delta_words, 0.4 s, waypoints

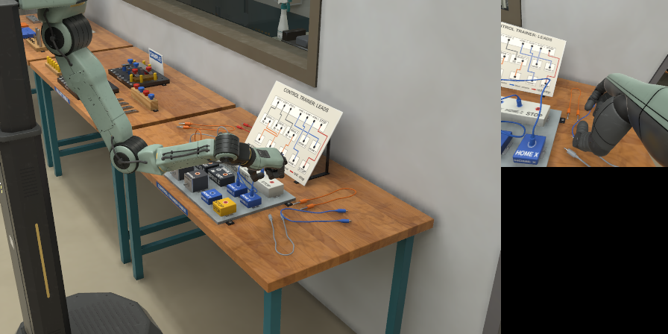R 66 914 1797, 10 90 43, 93 -24 29, 13, tips 22 33 129, 23 80 131, 8 52 90, -13 48 80. Base. Camera 1078, 0 44 90, 100 -1 0

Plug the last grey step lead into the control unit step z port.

R right 16 down 117 near 33 tipaway 6 cw 8 tipleft 10 close 1t500500500m500500500r500500500 B500500500
